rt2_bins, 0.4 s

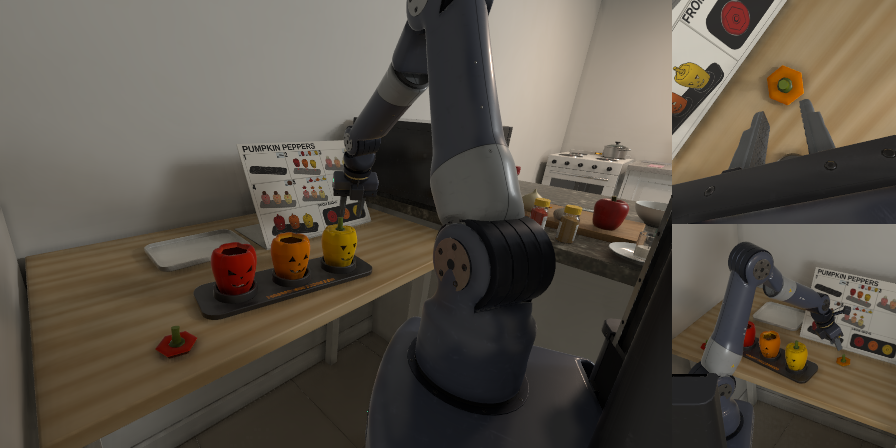R 375 -404 965, 18 -37 -91, -89 -45 0, 34. Base. Camera 117 431 1237, 32 -89 -33, -93 -35 5

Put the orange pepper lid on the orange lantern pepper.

0 129 122 123 128 127 126 176 128 128 128
